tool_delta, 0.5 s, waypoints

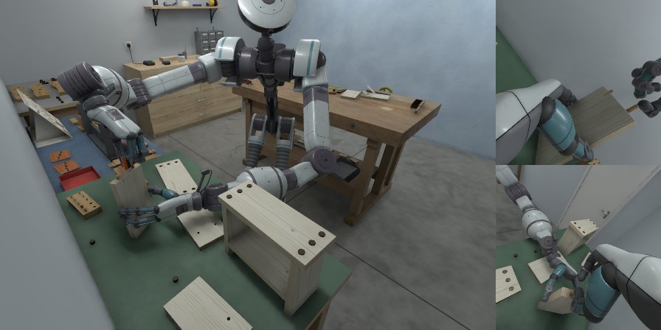R -348 396 652, -3 100 -7, 86 -1 -51, 6, tips 24 39 133, 27 77 135, 9 54 93. L -349 527 629, -96 -2 29, 29 0 96, 106, tips 21 1 154, 29 -126 155, 5 -125 155. Base. Camera 646, 0 53 85, 100 0 0

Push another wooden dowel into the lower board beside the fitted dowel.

R503505522501508500500t500500500i500501500m500500500 L501500500500500500485t502457498i499524504m501519500 B500500500
